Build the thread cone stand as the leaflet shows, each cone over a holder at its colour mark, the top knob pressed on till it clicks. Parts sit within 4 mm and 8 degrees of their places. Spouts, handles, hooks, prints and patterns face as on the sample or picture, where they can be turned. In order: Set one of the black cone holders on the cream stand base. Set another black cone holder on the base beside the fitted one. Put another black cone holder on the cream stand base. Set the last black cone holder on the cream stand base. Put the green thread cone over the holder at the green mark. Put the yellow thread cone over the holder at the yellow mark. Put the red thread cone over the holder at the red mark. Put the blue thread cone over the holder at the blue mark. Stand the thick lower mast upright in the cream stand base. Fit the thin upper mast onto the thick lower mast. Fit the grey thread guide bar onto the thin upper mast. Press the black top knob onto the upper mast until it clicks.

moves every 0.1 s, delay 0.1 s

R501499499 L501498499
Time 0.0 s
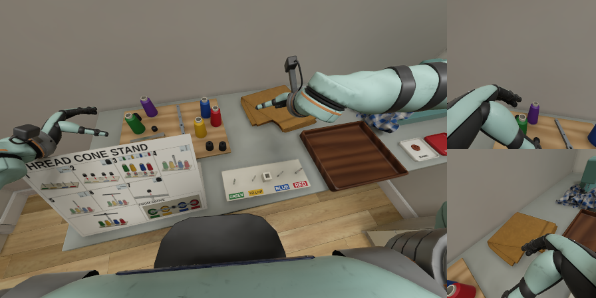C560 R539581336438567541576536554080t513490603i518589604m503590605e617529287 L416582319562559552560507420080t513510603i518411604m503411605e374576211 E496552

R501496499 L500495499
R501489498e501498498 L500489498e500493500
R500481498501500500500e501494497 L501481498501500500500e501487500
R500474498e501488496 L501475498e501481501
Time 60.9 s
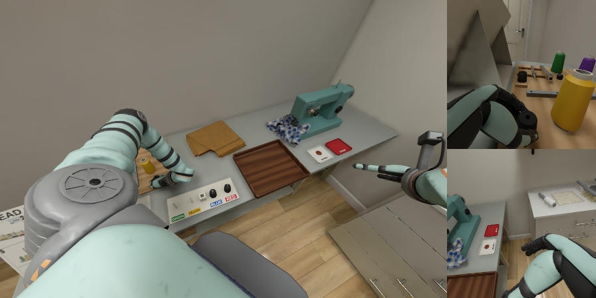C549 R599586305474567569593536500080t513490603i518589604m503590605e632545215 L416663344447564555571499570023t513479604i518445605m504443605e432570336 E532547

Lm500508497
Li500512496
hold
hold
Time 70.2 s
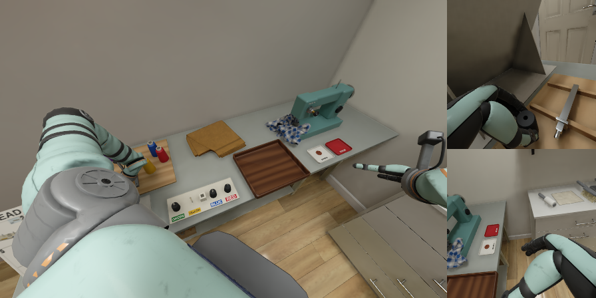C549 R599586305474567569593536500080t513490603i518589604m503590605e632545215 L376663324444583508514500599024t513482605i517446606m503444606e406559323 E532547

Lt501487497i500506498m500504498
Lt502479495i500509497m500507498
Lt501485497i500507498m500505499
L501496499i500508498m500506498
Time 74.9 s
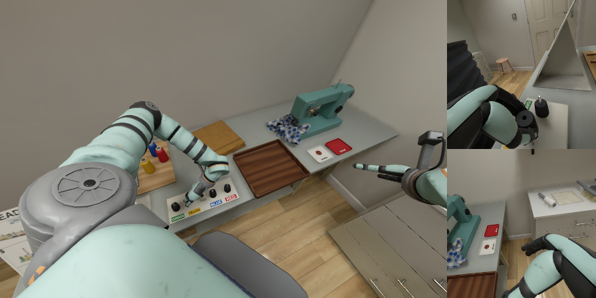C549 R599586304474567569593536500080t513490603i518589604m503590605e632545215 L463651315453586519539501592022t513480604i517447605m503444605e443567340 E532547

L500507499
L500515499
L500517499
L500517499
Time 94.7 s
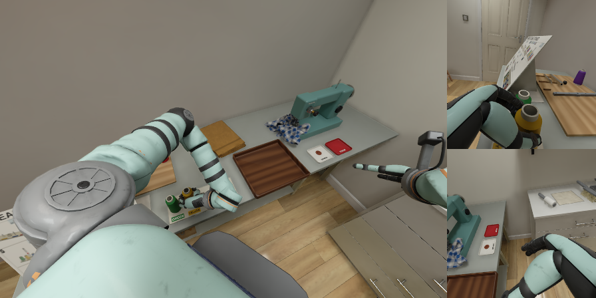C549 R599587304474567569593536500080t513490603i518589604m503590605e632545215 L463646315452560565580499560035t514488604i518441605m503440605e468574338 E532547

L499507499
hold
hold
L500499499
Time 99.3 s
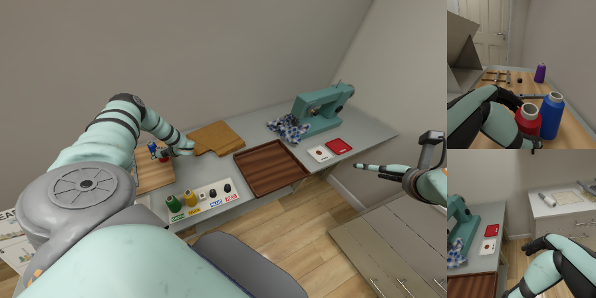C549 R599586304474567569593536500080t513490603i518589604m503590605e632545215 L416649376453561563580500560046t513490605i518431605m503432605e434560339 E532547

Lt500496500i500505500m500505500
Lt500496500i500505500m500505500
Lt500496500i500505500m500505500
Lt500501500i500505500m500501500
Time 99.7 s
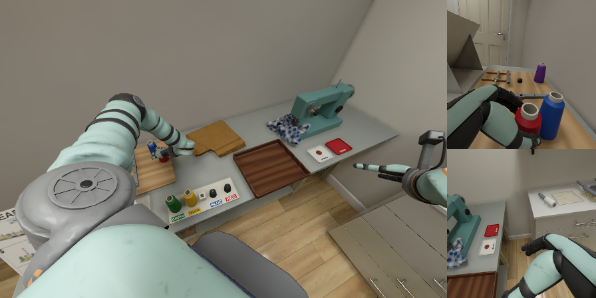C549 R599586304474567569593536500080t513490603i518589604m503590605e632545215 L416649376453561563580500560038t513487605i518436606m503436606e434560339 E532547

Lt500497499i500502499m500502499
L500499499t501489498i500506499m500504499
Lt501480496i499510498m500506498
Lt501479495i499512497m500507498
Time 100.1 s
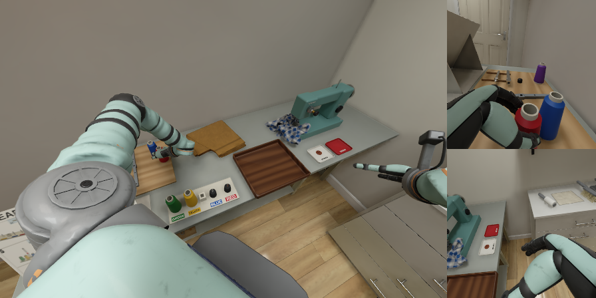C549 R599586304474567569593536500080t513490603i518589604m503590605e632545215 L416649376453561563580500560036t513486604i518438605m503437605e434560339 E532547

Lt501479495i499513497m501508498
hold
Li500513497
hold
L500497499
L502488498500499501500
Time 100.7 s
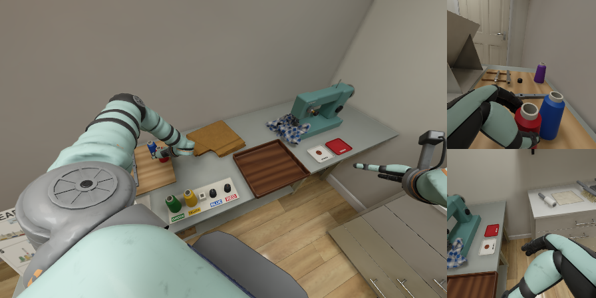C549 R599586304474567569593536500080t513490603i518589604m503590605e632545215 L416649376453561563580500560035t513485604i518438605m504437605e434560339 E532547

L507479496501497502500
L522477490503493504500
L537479482504489506500
L546482476505488508500
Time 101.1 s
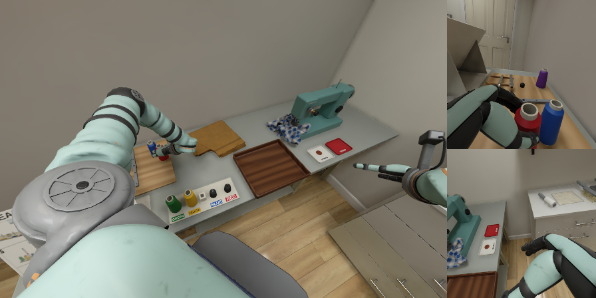C549 R599586304474567569593536500080t513490603i518589604m503590605e632545215 L425640372443556560574502568035t512485604i518438605m504437605e440555341 E532547

L550486473506489510500
L550489471507491509500
L549490469507494508500
L549490469506499507500
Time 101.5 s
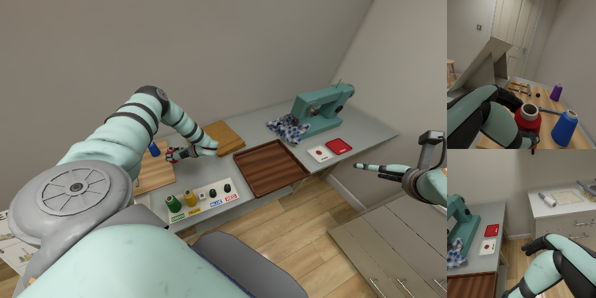C549 R599586304474567569593536500080t513490603i518589604m503590605e632545215 L446635360430542557564504577035t512485604i518438605m504437605e458558342 E532547

L549490469505503506500
L549490469503506504500t503479496m500509498
L549489470501509502500
L549489470499513499500e537498490
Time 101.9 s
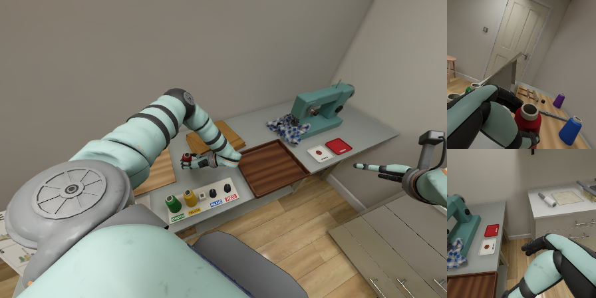C549 R599586304474567569593536500080t513490603i518589604m503590605e632545215 L468631347433535565571504571035t513485604i518438605m504437605e477558340 E532547

L548490471496515496500
L548490473493516493500
L548491474490516492500
L545495477489515491500
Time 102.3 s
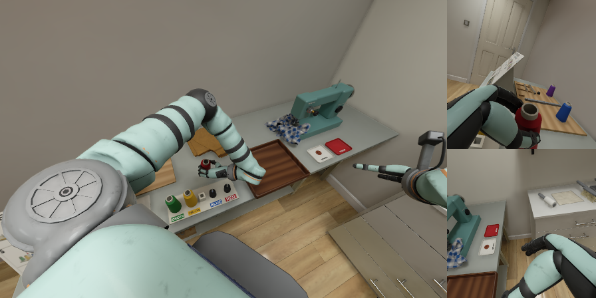C549 R599586304474567569593536500080t513490603i518589604m503590605e632545215 L488628337451545575584503554035t513485605i518438605m504437605e490555335 E532547

L540501481489513491500
L527509488491509494500
L513514494495505496500
L504509498498503497500
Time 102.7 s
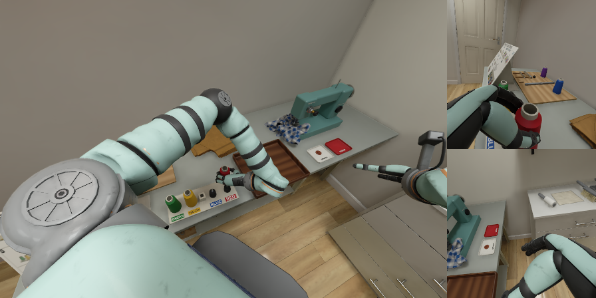C549 R599586304474567569593536500080t513490603i518589604m503590605e631545215 L504631330469560574592500538035t513485605i518438605m504437605e496556332 E532547

L499502499499501499500
hold
L498499500
hold
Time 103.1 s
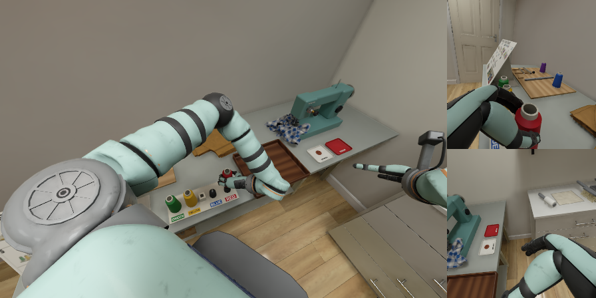C549 R599586304474567569593536500080t513490603i518589604m503590605e632545215 L504632330471561573593500538035t513485605i518438605m504437605e496557332 E532547

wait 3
L498498500
Le496503502
L498499500
hold
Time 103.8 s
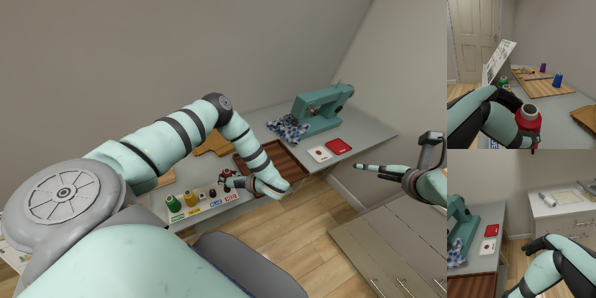C549 R599586304474567569593536500080t513490603i518589604m503590605e631545215 L504632330470561573593500538035t513485605i518438605m504437605e495558332 E532547

hold
hold
L499506499499500499500
L500513499498500499500
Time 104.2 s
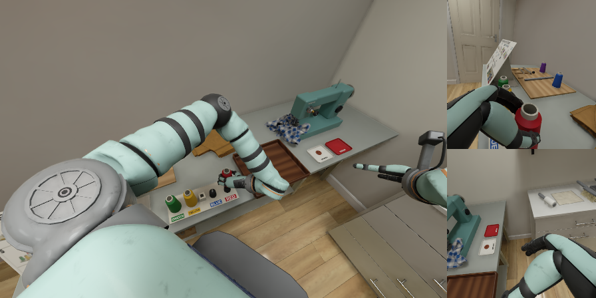C549 R599586304474567569593536500080t513490603i518589604m503590605e631545215 L504635330471562573593500538035t513485605i518438605m504437605e495559332 E532547

L499516499
L499517499
L499518500
L499518500
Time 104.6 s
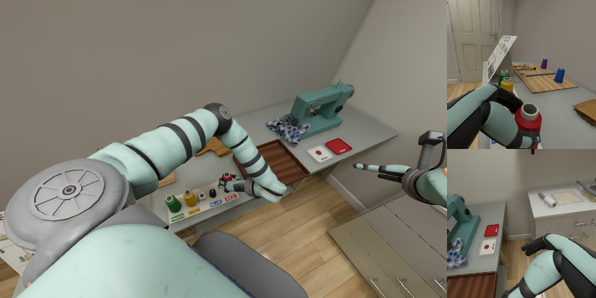C549 R599586304474567569593536500080t513490603i518589604m503590605e632545215 L504642330471563572593500538035t513485605i518438605m504437605e496565330 E532547

L499516499
L499513499
L499507499
Lt501479495
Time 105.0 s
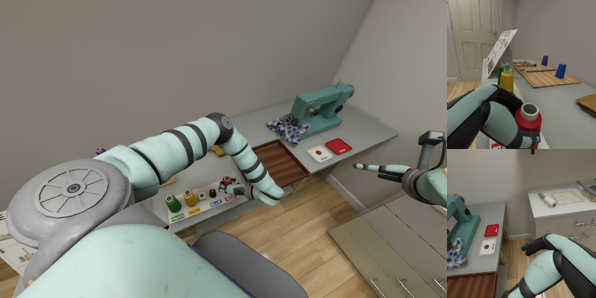C549 R599586304474567569593536500080t513490603i518589604m503590605e631545215 L504648330471563572593500538035t513485605i518438605m504437605e496570329 E532547

hold
L499499500
hold
Lt501484497i500510498m500506498
Lt500495499i500503499m500502499
L499497500t500501500i500499500m500499500
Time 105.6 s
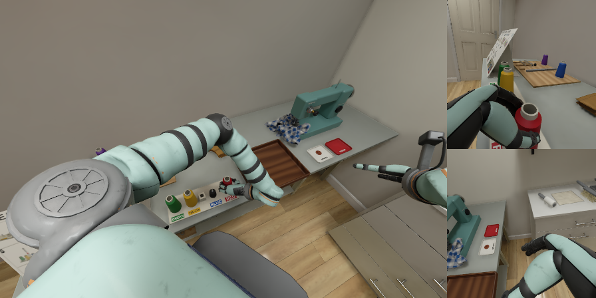C549 R599586304474567569593536500080t513490603i518589604m503590605e631545215 L504648330471563572593500538036t513486605i518438605m504437605e496570329 E532547

Lt500501500i500499500m500499500
L499495499t500501500i500498500m500498500
L499487496t500502500i500498500m500498500
L498477495t500505500i500494500m500494500
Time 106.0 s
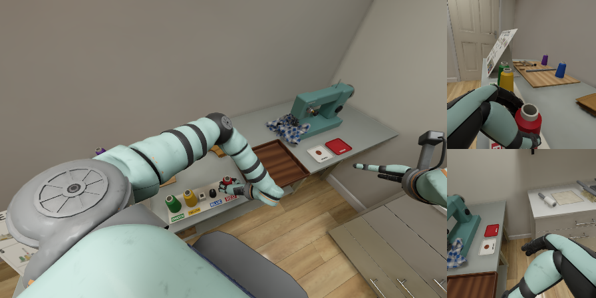C549 R599586304474567569593536500080t513490603i518589604m503590605e631545215 L504647330471563572593500538039t513488605i518436605m504435605e496568329 E532547

L489470500501495501500t500509500i500489500m500490500
L477469507502489502500t500513500i500485500m500485500
L463479517502484503500
L453491525502482503500
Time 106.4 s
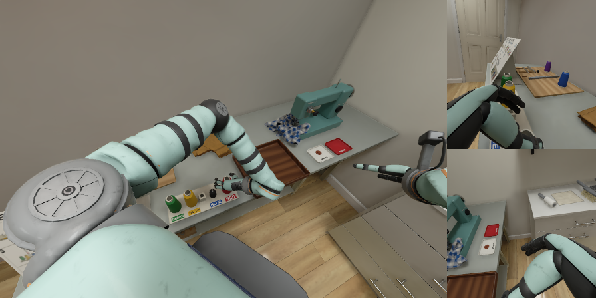C549 R599586304474567569593537500080t513490603i518589604m503590605e631545215 L497635331463561570588500547062t513498605i518423605m503423606e488559336 E532547

L449500528502483502500e454498517
L448503528502485502500e455501513
L449506528501487501500
L450508528500489500500
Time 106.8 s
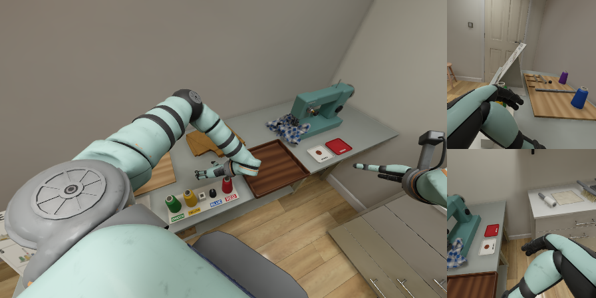C549 R599586304474567569593536500080t513490603i518589604m503590605e632545215 L475635343444558559574502568070t513502605i518420605m503419605e468558341 E532547

L450509528499492500500
L450509528499494499500
L450508528500496499500
L450506528500498499500
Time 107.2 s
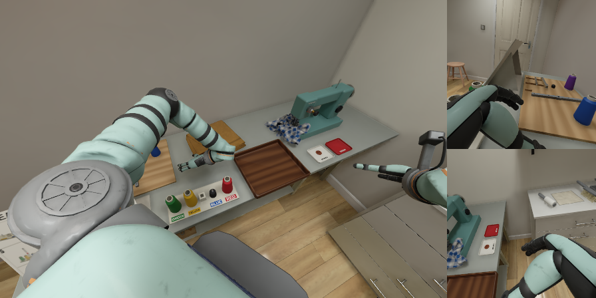C549 R599586304474567569593536500080t513490603i518589604m503590605e632545215 L452640356438560551565502576070t513502605i518420605m503419605e453558342 E532547

L450504528500498499500
L450502528
L450499529502499500500
L451496529
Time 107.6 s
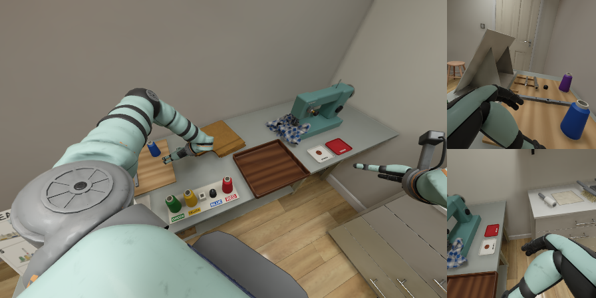C549 R599586304474567569593536500080t513490603i518589604m503590605e632545215 L427642370437560549562501579070t513502605i518420605m503419605e441558341 E532547

L454493527502500500500
L459491524
L468492519
L478494513
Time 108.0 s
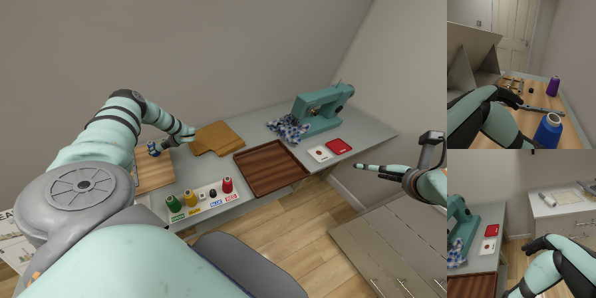C549 R599586304474567569593536500080t513490603i518589604m503590605e632545215 L409639381436559550561500579070t513502605i518420605m503419605e434557339 E532547

L490496506
L498497501
hold
hold
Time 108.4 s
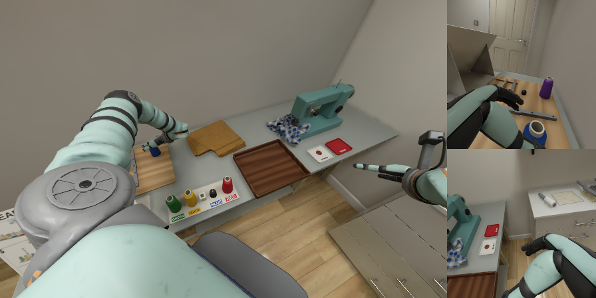C549 R599586304474567569593536500080t513490603i518589604m503590605e632545215 L406639383437559550562500579070t513502605i518420605m503419605e433557339 E532547

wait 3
L501498498
L502498498
hold
hold
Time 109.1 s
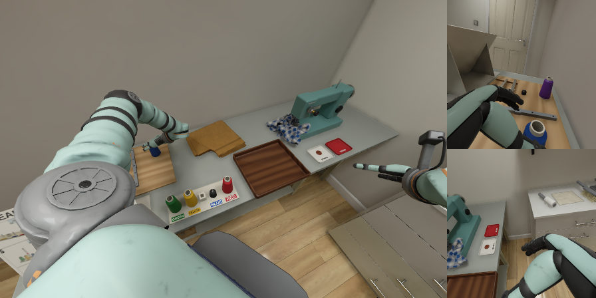C549 R599586304474567569593536500080t513490603i518589604m503590605e632545215 L407638383437559550562500579070t513502605i518420605m503419605e433557339 E532547

hold
L496506501t500495500i499506500m500505500
L493513504
L493517505i500506500
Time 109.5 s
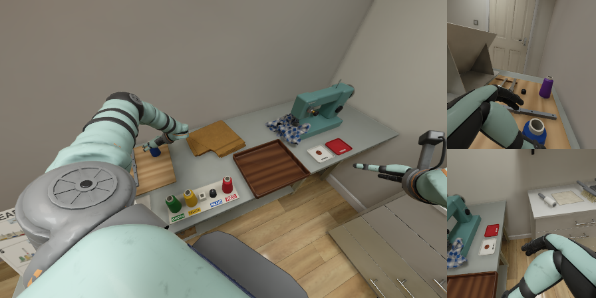C549 R599586304474567569593536500080t513490603i518589604m503590605e632545215 L405642384436559550562500579063t513499605i518424605m504422605e434561339 E532547

L492517505500500500500t500496500i500506500m500505500
L493514504t500496500i500506500m500505500
L495510502500500500500t500496500i500505500m500505500
L498504501t500496500i500505500m500505500
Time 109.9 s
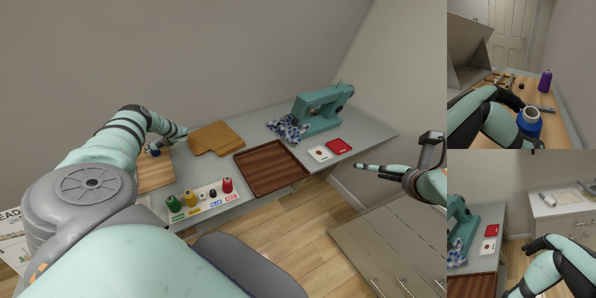C549 R599586304474567569593536500080t513490603i518589604m503590605e632545215 L402649386436559549561500579052t513494605i518431605m504428605e437569337 E532547

Lt500496500i500505500m500505500
Lt500496500i500505500m500505500
Lt500496500i500505500m500505500
Lt500496500i500505500m500505500
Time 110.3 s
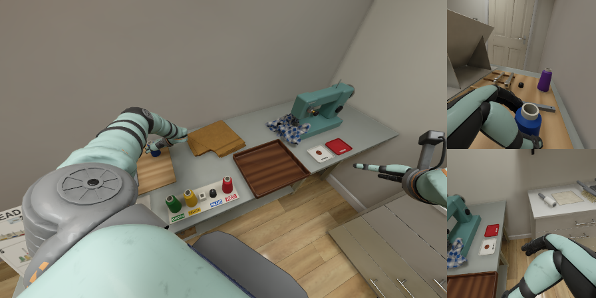C549 R599586304474567569593536500080t513490603i518589604m503590605e632545215 L402649387436559550562500579043t513490605i518436605m504433606e437570337 E532547

Lt500496500i500505500m500505500
Lt500496500i500505500m500505500
Lt500499500i500501500m500501500
Lt500491499i500504499m500502499
Lt501483497i500509498m500504498
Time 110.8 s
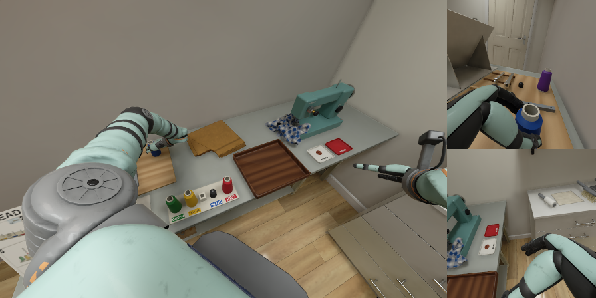C549 R599586304474567569593536500080t513490603i518589604m503590605e632545215 L402649387436559550562500579038t513489605i518439605m504437606e437570338 E532547

Lt501478496i500512497m500507498
Li499512497
Lt501479495i499515496m500509498
hold
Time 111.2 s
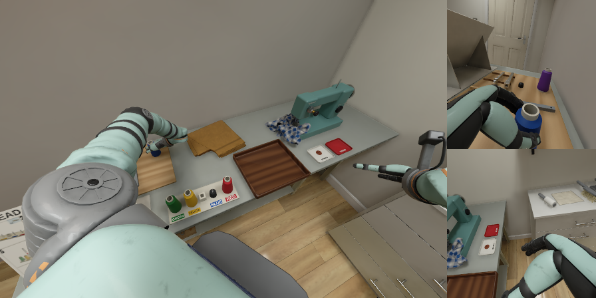C549 R599586304474567569593536500080t513490603i518589604m503590605e632545215 L402649387436559550562500579036t513487604i518439605m503438605e437570337 E532547

hold
L503488497
L508478493500499501500
L521476483500496504500
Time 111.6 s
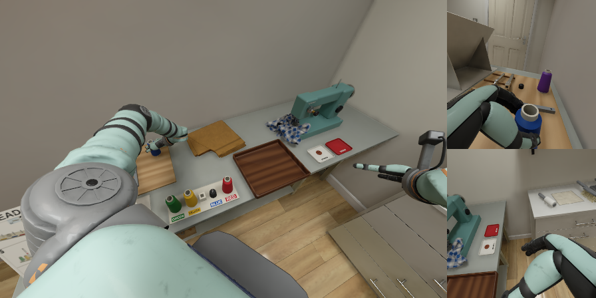C549 R599586304474567569593536500080t513490603i518589604m503590605e632545215 L404645385436559550561500579035t513487604i518440605m503438605e436565338 E532547

L535478473500494507500
L544482468502494509500e519491506
L547485465503494509500
L548488462505495509500
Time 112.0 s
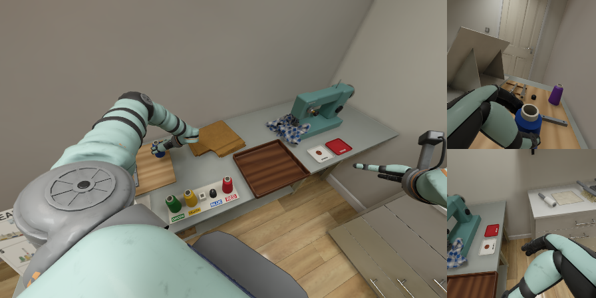C549 R599586304474567569593536500080t513490603i518589604m503590605e632545215 L421637373426550545554505584035t512487604i518440605m503438605e442559341 E532547

L548489461507497508500
L547490462508500506500
L547490461507503505500
L547491460506507503500
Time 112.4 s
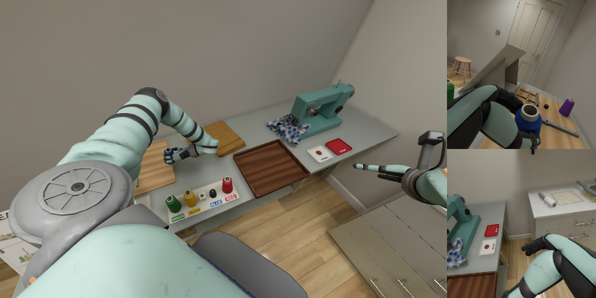C549 R599586304474567569593536500080t513490603i518589604m503590605e632545215 L445632354423536552556500583035t512487604i518440605m503438605e454558342 E532547

L547491461504510501500
L547491461501514499500
L547491461498517497500
L546491462494519496500
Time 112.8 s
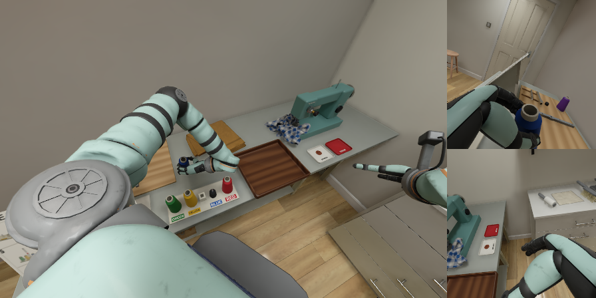C549 R599586304474567569593536500080t513490603i518589604m503590605e632545215 L463629340435537567571498570035t512487604i518440605m503438605e469557342 E532547

L545492463491521495500
L545496465488521493500
L541500470487519493500
L528508480489514495500t502478496
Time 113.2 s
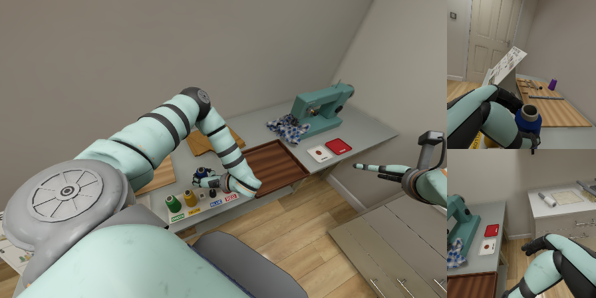C549 R599586304474567569593536500080t513490603i518589604m503590605e631545215 L484629325464555576590500543035t512487604i518440605m503438605e484557338 E532547

L514514489493509497500
L505510496
L500503499499501499500
hold
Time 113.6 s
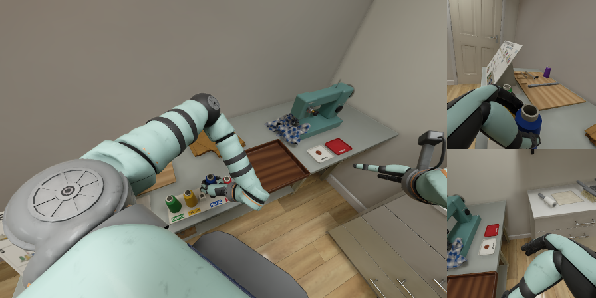C549 R599586304474567569593536500080t513490603i518589604m503590605e632545215 L487633324469559575593500538035t512487605i518440605m503438605e488559336 E532547

hold
L499498499
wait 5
L497499500
hold
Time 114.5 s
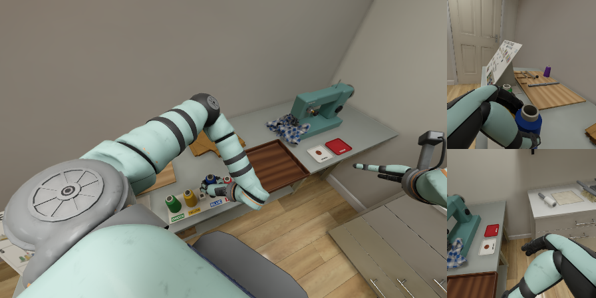C549 R599586304474567569593536500080t513490603i518589604m503590605e632545215 L487633324470559575593500538035t512487605i518440605m503438605e487559336 E532547

hold
hold
L499505499498500499500
L498512499497500498500
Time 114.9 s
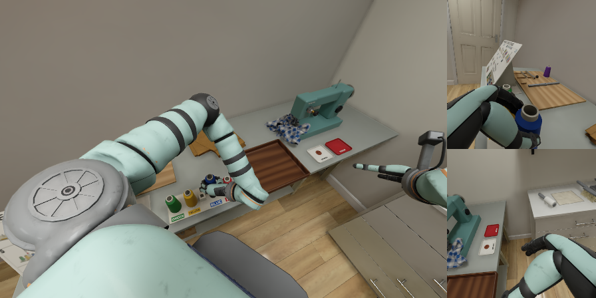C549 R599586304474567569593536500080t513490603i518589604m503590605e632545215 L487633324470559575593500538035t512487605i518440605m503438605e487560336 E532547

L498515500
L499517500
L500518499
L499518499
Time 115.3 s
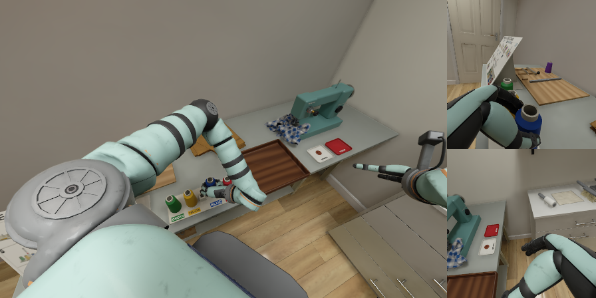C549 R599586304474567569593536500080t513490603i518589604m503590605e632545215 L487642324470561573592500538035t512487605i518440605m503438605e487566335 E532547

L499516499
L499513499
L499507499
L499502499
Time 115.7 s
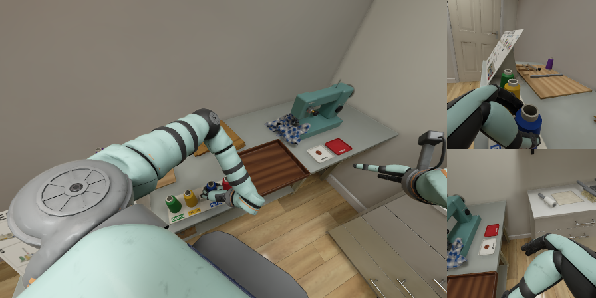C549 R599586304474567569593536500080t513490603i518589604m503590605e632545215 L486648324470561573592500538035t512487605i518440605m503438605e487571333 E532547

hold
hold
L499498500t501489498i500507498m500504499
Lt499500500i500500501m500500501
L499497500t500501500i500499500m500499500
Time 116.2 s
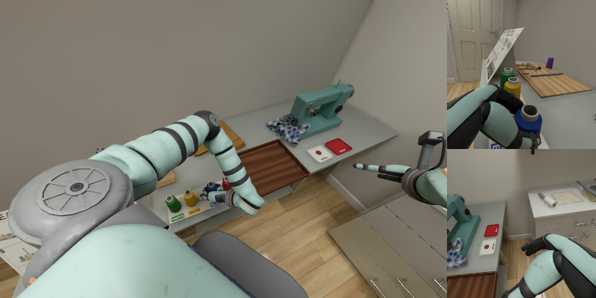C549 R599586304474567569593536500080t513490603i518589604m503590605e632545215 L487648324471562573593499538037t513488605i518440605m503438605e487571333 E532547

L499495499t500501500i500498500m500498500
L500488497t501501500i500498499m500498499
L500480495t501502500i500497500m500497500
L500469496500500501500t500506500i500491500m500492500
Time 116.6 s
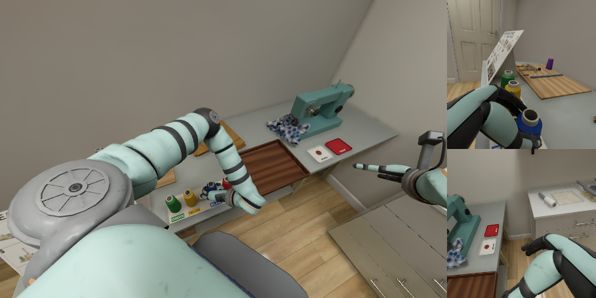C549 R599586304474567569593536500080t513490603i518589604m503590605e632545215 L487641322471562573593499538042t513491605i518436605m503435605e487567334 E532547

L500461498500499501500t500504500i500491500
L499458501e494469508
L497459504i500497500
L497467504500500500500
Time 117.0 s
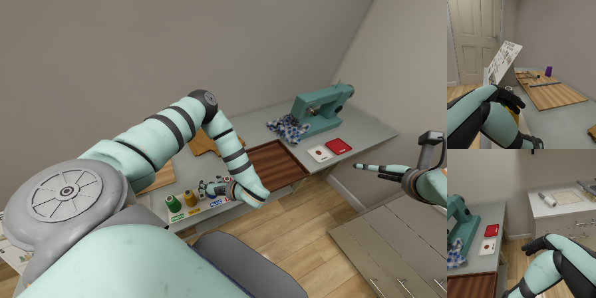C549 R599586304474567569593536500080t513490603i518589604m503590605e632545215 L487626323470562573592500538052t513494605i518429605m503429605e485554338 E532547

L498476502500501500500
L499487500t500499500
hold
hold
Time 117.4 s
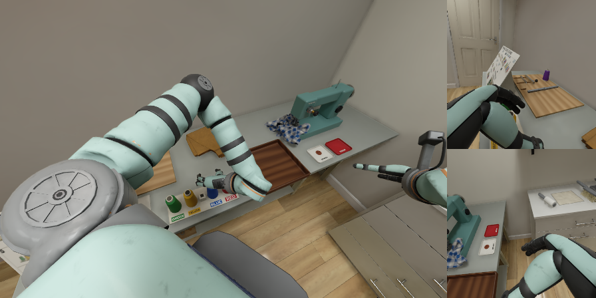C549 R599586304474567569593536500080t513490603i518589604m503590605e632545215 L487620324471562573593500537052t513494605i518428605m503428605e484548338 E532547

L499499500
hold
B496502498
B489506494
B480510491
